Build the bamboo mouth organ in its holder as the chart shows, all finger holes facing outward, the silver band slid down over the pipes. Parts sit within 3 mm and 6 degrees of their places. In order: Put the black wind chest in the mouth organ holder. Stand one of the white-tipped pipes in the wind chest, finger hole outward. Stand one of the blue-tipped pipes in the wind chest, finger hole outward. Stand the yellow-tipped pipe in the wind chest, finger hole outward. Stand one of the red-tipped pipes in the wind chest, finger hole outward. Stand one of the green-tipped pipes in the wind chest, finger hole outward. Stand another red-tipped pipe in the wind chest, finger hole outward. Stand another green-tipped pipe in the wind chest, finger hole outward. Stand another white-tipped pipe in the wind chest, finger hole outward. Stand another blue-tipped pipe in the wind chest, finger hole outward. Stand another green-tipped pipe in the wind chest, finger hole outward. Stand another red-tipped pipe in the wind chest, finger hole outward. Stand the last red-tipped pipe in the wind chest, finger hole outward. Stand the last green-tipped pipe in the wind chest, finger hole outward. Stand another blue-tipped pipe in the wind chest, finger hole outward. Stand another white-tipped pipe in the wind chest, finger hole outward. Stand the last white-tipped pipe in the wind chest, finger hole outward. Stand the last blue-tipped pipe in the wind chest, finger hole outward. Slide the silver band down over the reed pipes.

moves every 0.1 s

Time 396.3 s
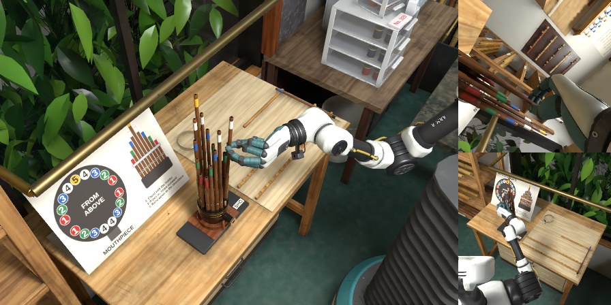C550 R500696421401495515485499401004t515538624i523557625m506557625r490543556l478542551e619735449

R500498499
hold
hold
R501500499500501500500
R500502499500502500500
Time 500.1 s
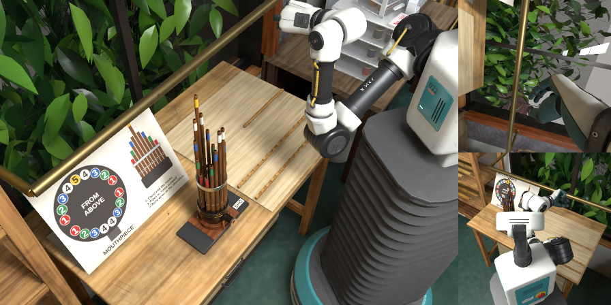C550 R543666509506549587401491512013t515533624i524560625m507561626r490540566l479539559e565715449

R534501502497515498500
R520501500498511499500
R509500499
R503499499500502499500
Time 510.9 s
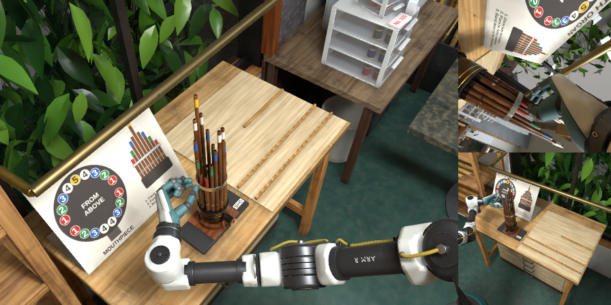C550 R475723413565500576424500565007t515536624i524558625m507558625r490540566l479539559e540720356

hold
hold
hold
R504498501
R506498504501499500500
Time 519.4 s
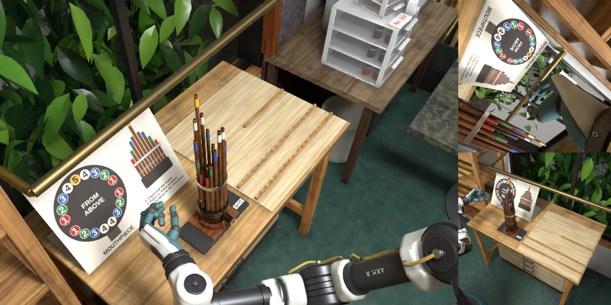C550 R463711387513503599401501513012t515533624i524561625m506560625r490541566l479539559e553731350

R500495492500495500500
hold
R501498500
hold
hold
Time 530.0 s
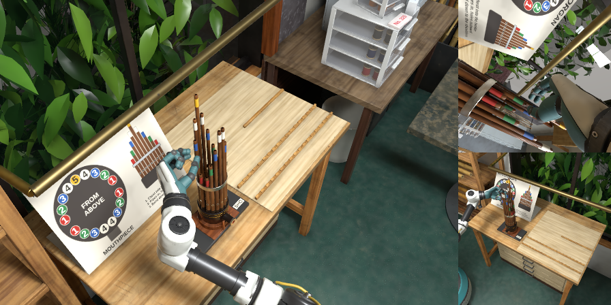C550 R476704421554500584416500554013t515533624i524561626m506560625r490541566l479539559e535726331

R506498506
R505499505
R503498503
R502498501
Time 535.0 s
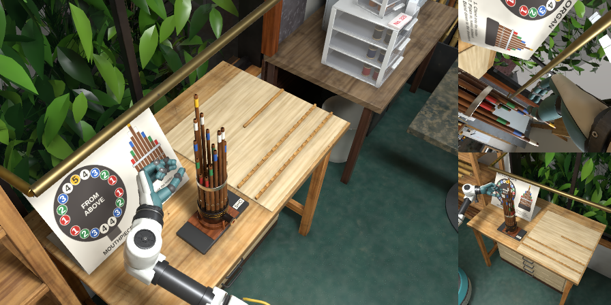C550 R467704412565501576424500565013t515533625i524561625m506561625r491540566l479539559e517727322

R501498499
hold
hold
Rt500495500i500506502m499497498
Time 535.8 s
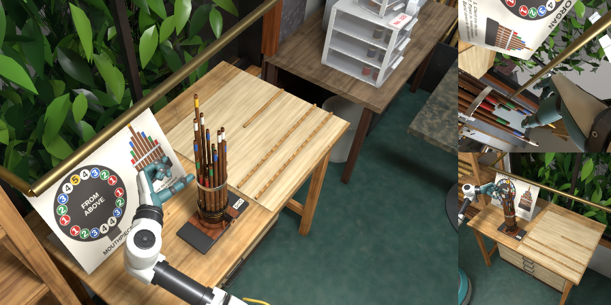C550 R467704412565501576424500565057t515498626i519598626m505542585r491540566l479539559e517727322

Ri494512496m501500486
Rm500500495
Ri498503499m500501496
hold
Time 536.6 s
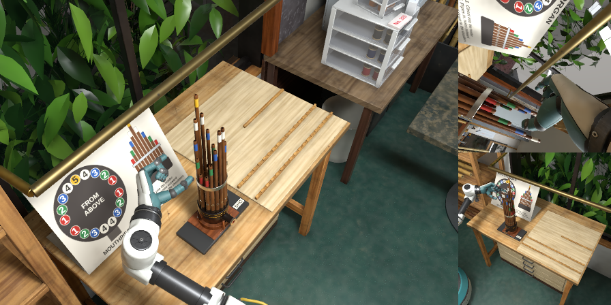C550 R467704411568503573427492568050t515504624i515594625m506543574r491540566l479539559e516727322

R501499497507507517500t500513500i500488500
R501500497508508519500t500514500i500488500
R501500497509508519500t500513500i500489500
R501500497509508519500t500510500i500488500
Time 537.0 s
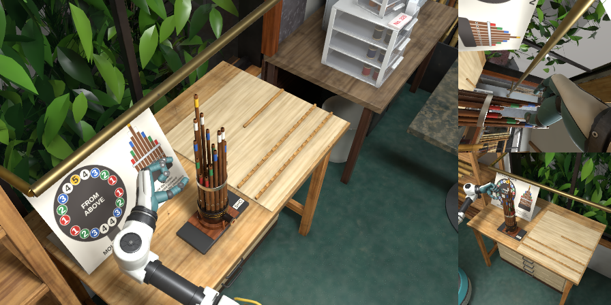C550 R468705410574515566441465573027t515519625i515579625m506543574r491540566l479539559e512725322

R502501498509508519500t500508500i500488500
R502501498509509519500t500498500i500497500
R502502497510509519500t501509498i501489498m500500499r499500499l500500499
R502501497510508519500t500503500i500495500m500501500r499500500l500500501
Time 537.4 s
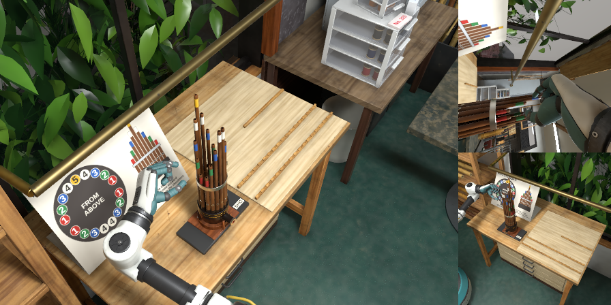C550 R468707410576527559464442573015t515526624i516568625m506543574r490540565l479539559e507723322

R503502497510508519500t501512497i501487497m500500499r500500499l500500499
R503502497511508518500t499499501i499500501m500500501r500500501l500500501
R502503497511508518500t501511497i501490497m500500499r500500499l500500499
R502502497511508518500t499495501i499504501m500500501r500500501l500500501
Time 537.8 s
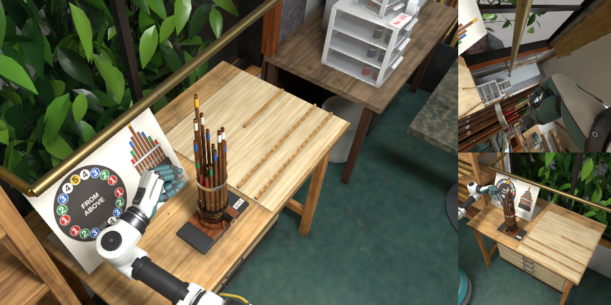C550 R469709409573539556490425565004t516533623i516560624m506543573r490540565l479539559e503720323

R502502497511508518500t499496501i499504501
R503502497512508518500t499493502i499507502
R503502497512508518500
R504503498512508518500
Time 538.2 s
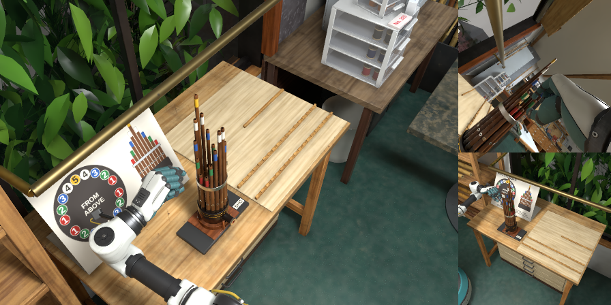C550 R470712408568548555518416551013t515527625i515566625m506543575r490540566l478539560e499716323

R504502499512508518500
R506502501512508518500
R508502503512508517500
R510502506511508516500
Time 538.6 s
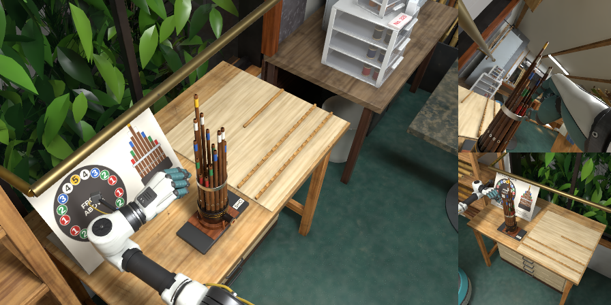C550 R472714410562555557545416532013t515527625i515566625m506543575r490540566l478539560e495711325

R512502509510507514500
R512504510507504510500
R510506508
R507504505
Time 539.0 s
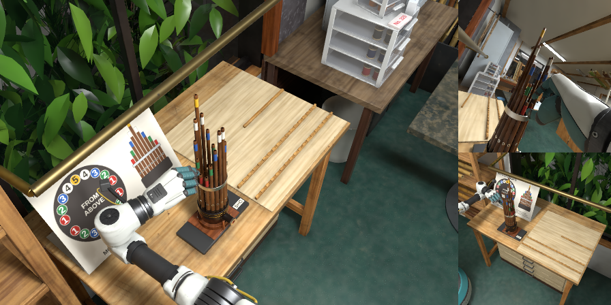C550 R476717414558557558556420523013t515527625i515566625m506543575r490540566l478539560e495708328

R504501502
R502499500
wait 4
R501497498
hold
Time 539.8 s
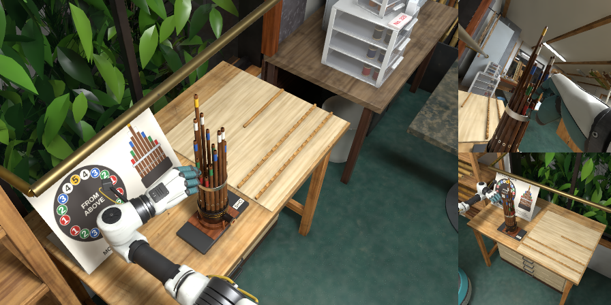C550 R476717415558557558555420523013t515527625i515566625m506543575r490540566l478539560e495708328

hold
hold
R504500501
R506502503501500501500
R507503504
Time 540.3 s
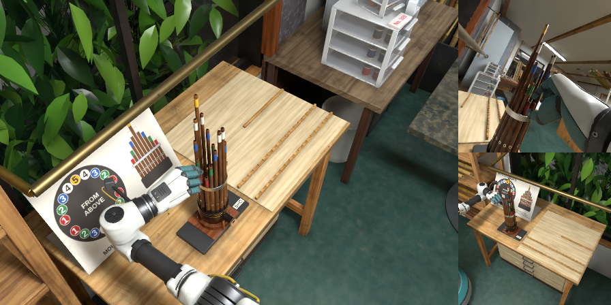C550 R478718416557557559556420523013t515527625i515566625m506543575r490540566l478539560e496708329

R507503503
R506503503
R505502503
R504501501
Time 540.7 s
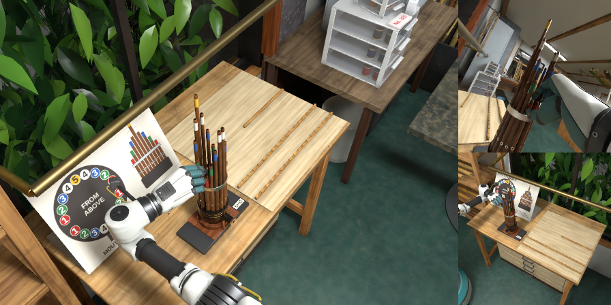C550 R480720418557557559556420523013t515527625i515566625m506543575r490540566l478539560e497708330

hold
R502498499
hold
R501498499
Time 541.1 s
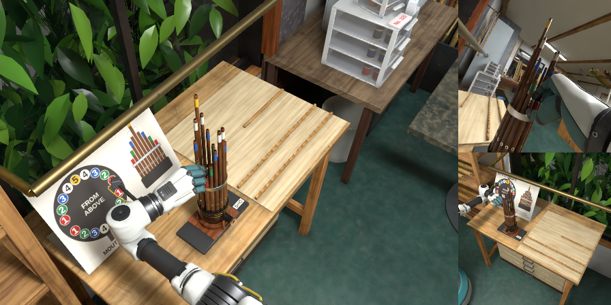C550 R480720418557557559556420523013t515527625i515566625m506543575r490540566l478539560e497708330

hold
hold
Rt500507500i500495500
hold
Ri500495500
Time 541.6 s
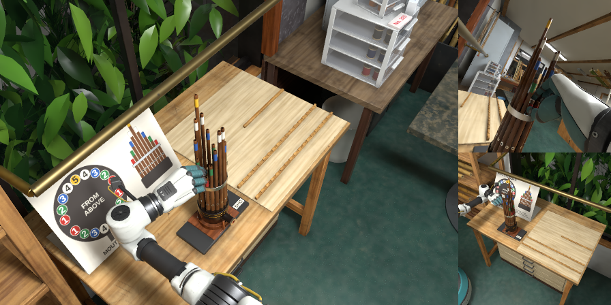C550 R480720418557557559556420523007t515532625i515563626m506543575r490540566l478539560e497708330

Rt500503500i500499500
Rt500502499i500497499m500500499r500500499l500500499
Rm500500498r500500498
Rt500503499i500495499l501500498
Rm500500498r500500498
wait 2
R501498498500497500500
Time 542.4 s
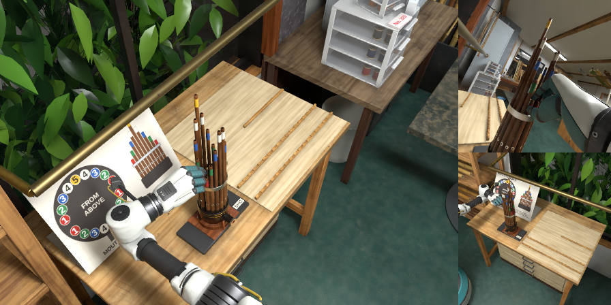C550 R480720418557557559556420523005t515533624i515562626m506543572r490540564l479539558e497708330

R501498498500494500500
R503498497500492500500
R503498497500491500500
R502498498500492500500
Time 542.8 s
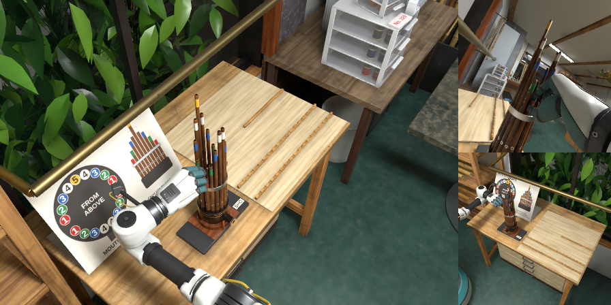C550 R480720418551557564553421529004t515533624i515562626m506543572r490540564l479539558e504716328

R501499498501495500500
hold
R500498498500499500500
hold
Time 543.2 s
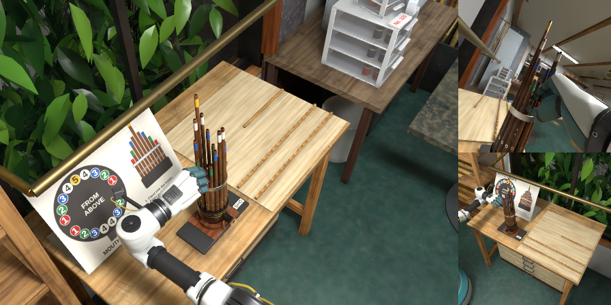C550 R480720418548557567552420531004t515534624i515562626m506543572r490540564l479539558e507718328

hold
hold
hold
R501499499
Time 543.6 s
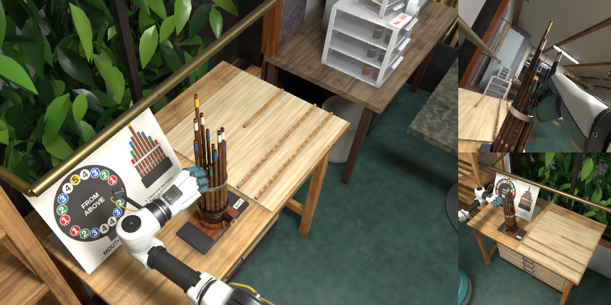C550 R480720418547557567552421531004t515534624i515562626m506543572r490540564l479539558e507718328

hold
R501499499
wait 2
R502499499500497500500
R502499499500494500500
R502499498500492500500
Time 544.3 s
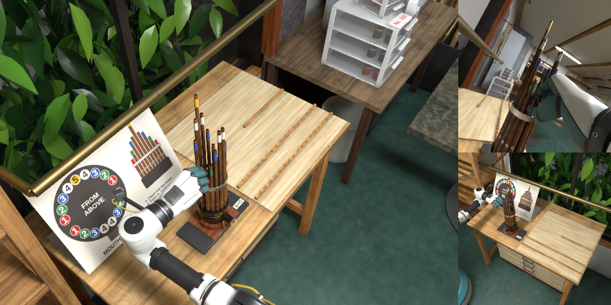C550 R480720418544557569551421534004t515534624i515562626m506543572r490540564l479539558e509720327

R502498498500493500500
hold
hold
hold
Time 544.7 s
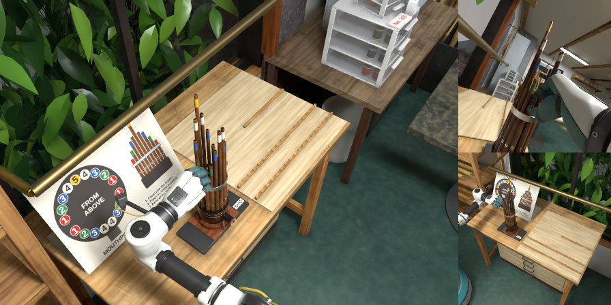C550 R481720418540558571549421537004t515534624i515562626m506543572r490540564l479539558e513722327

R501498498501498500500
R502498498501495500500
R502497498500495499500
R501497498500496500500
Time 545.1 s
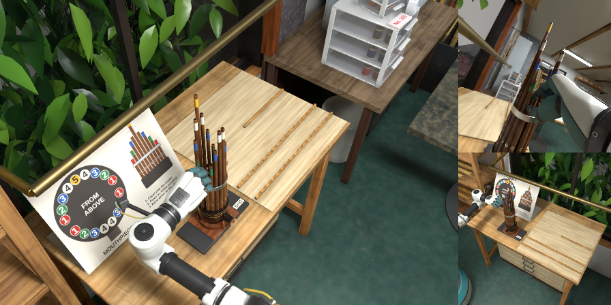C550 R481720418537557573547420538004t515534624i515562626m506543572r490540564l479539558e516724326

hold
hold
R501498499
hold
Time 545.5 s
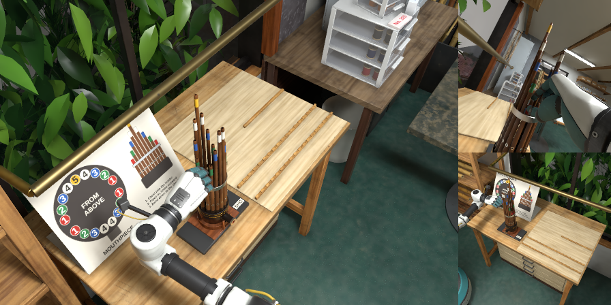C550 R481720418535557574546421540004t515534624i515562626m506543572r490540564l479539558e517725326

hold
hold
R501498498500496500500
R501498498500493500500
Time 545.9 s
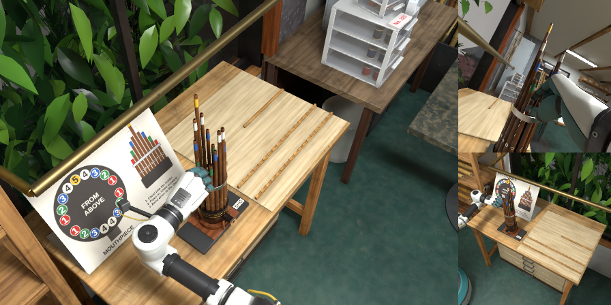C550 R481720418533557575544421541004t515534624i515561626m506543572r490540564l479539558e518725326

R502498498500493500500
R502498498500494500500
hold
hold
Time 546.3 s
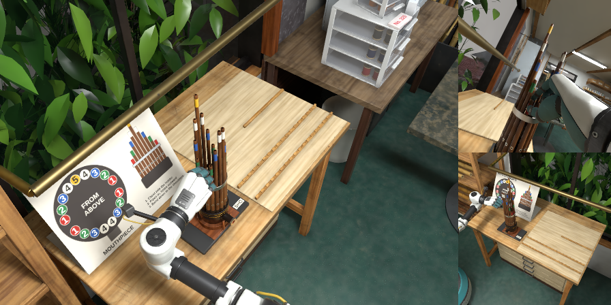C550 R481720418527558577542421545004t515534624i515561626m506543572r490540564l479539558e523727326

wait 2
Rt499501500i500498499
Rt500501500i500499500
Rt500499500i500501500
Rt500497500i500503500
Rt500494500i500505500
Rt500493500i500505500m500500501r500500501l500500501
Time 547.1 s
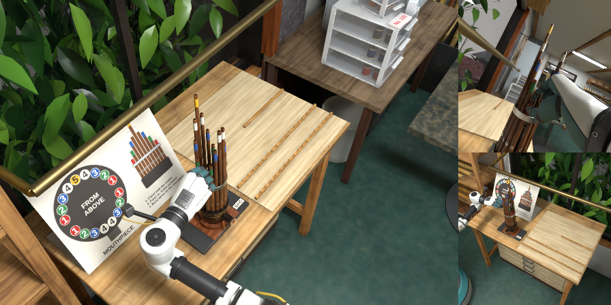C550 R481720418527558577542421544007t515532624i515563626m506543572r490540564l479539558e523727326

Rt500496500m500500502r500500502
Ri500501500l500500502
hold
hold
R499495495
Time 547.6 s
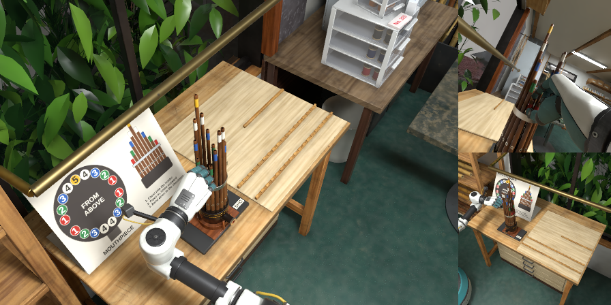C550 R481720418527558577542421544014t515527624i516567626m506543574r490540566l479539560e523727326

R498492491
R496489487
R496488485500499499500
R497490488498499495500
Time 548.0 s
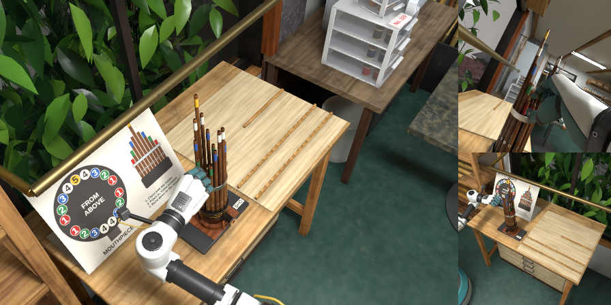C550 R479717413527558577541421545014t515527624i516567626m506543574r490540566l479539560e522728324

R500495492496498490500
R501497495494498487500
R502498497493498485500
R501498497492497484500
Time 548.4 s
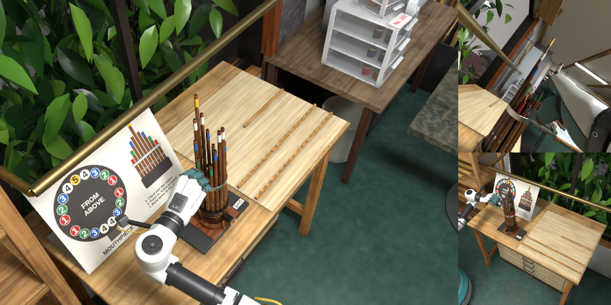C550 R479716411536558573525419552014t515527624i516567626m506543574r490540566l479539560e523729323

R501499496492497484500
R502499496493498485500
R502499497494498487500
R503501501496498492500
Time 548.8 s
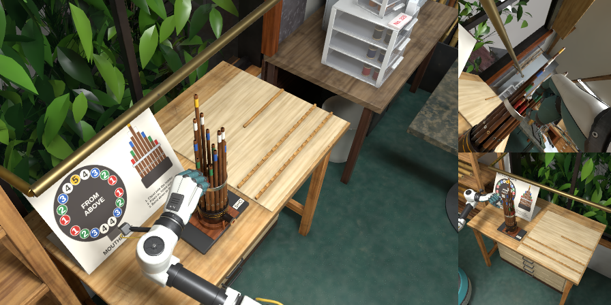C550 R480716410545557569507421561014t515527624i516567626m506543574r490540566l479539560e524729323

R504502503498499496500
R504501503
R503500501
hold
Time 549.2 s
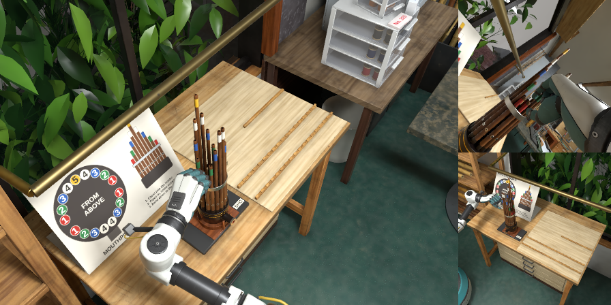C550 R482718412547556568502422563014t515527624i516567626m506543574r490540566l479539560e525729324

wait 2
R500498499
hold
R502500502
R503502505
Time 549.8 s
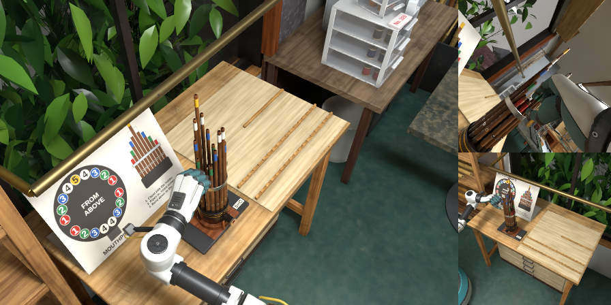C550 R482718412547556568502422563014t515527624i516567626m506543574r490540566l479539560e526729324

R504504506
R504504505
R504503504
R504502504
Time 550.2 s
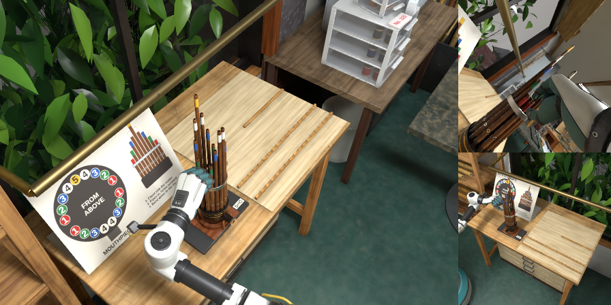C550 R483720415547556568502422563014t515527624i516567626m506543574r490540566l479539560e527729325

R503500502
R502499500
hold
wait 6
Rt500505500i500494500
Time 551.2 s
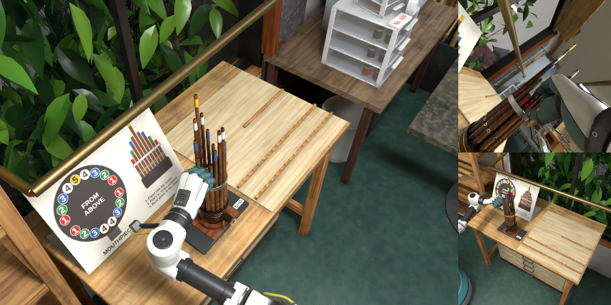C550 R484721416547556568502422563014t515527624i516567626m506543574r490540566l479539560e528728326

hold
Rt500505500i500493500
Rt500505500i501493500
Rt500502499i500496498l500500499
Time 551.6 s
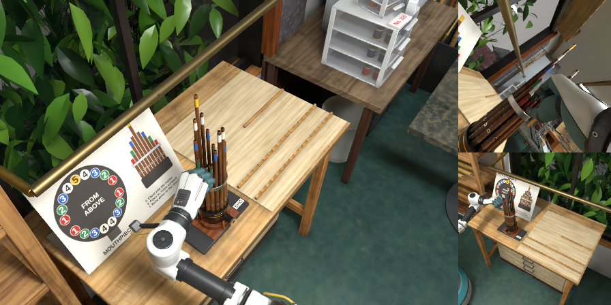C550 R484721416547556568502422563007t515531625i515562627m506543574r490540566l479539560e528728326

R500498499m500500499r500500499
Rt501501499i500497498m500500498r500500498l500500498
Ri500498500
hold
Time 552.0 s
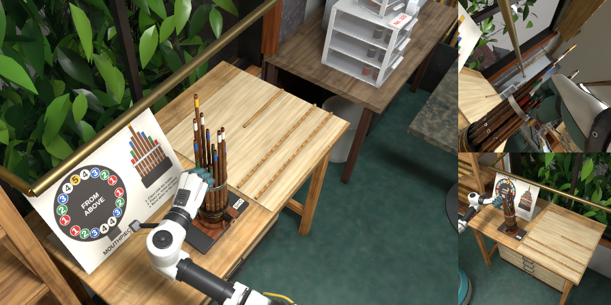C550 R484721416547556568502422563007t514531624i515561625m506544572r490540564l478539558e527728326

hold
hold
hold
R501497498
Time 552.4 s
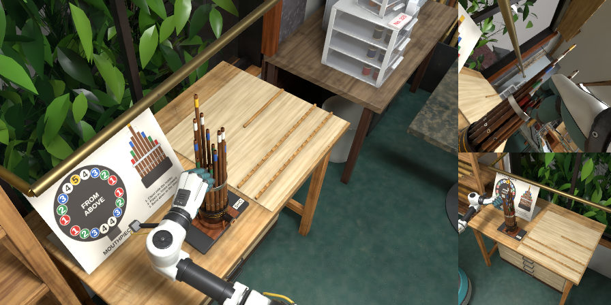C550 R484721416547556568502422563007t515530624i515561626m506543572r490540564l478539558e527728326

hold
R500497499501503499500
R499497500501506499500
R499497499500506500500
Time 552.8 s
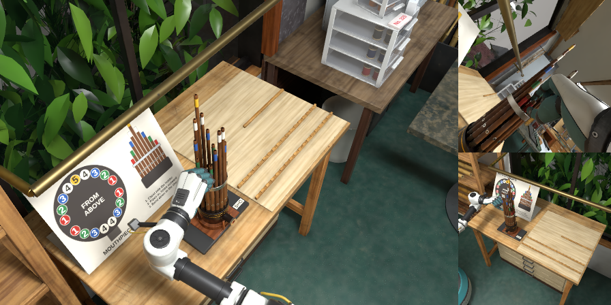C550 R484721416551556566504422562007t515530624i515561626m506543572r490540564l478539558e525728326

R499498499500505501500
R500498499500503500500
hold
hold
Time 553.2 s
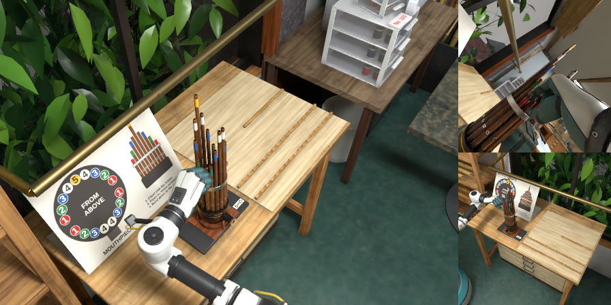C550 R484720416554556563507422562007t515530624i515561626m506543572r490540564l478539558e522727326

hold
R501499498
R501500499
hold
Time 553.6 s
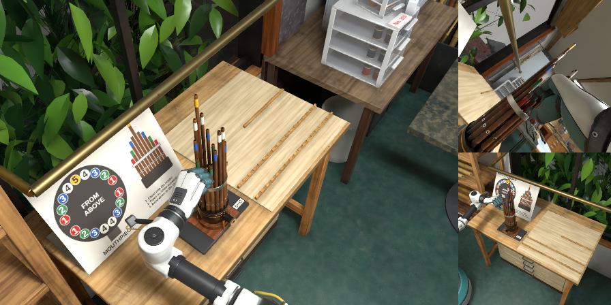C550 R484721416554556563507422563007t515530624i515561626m506543572r490540564l478539558e522727326

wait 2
Rt500501500i500499500
Rt500501500i500500501
Rt500498500i500502500
Rt500495500i499504499
hold
Ri499505500
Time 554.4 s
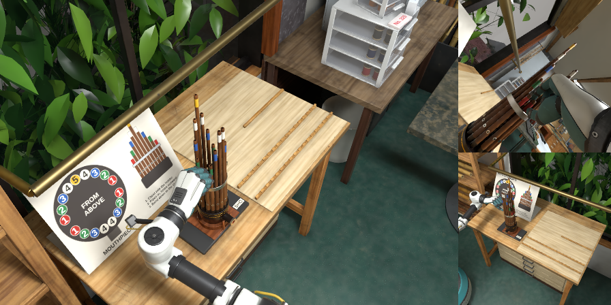C550 R484721416554556563507422562012t514527624i515564626m506543572r490540564l478539558e522727326

Rt501500500i500503500m500500501r500500501l500500501
Rm500500502r500500502
Rl500500502
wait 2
R498495495
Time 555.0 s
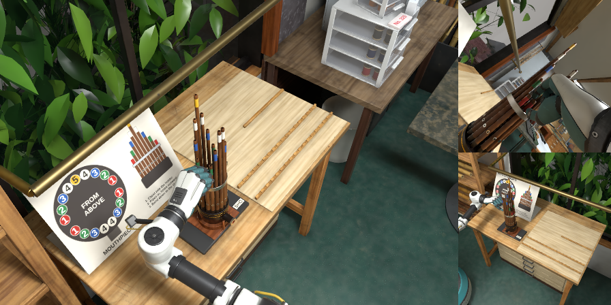C550 R484721416554556563507422562014t515527624i515567626m506543574r490540566l478539559e522727326

R495492492i500499500
R491489488
R489486486501501501500
R491487489504502505500
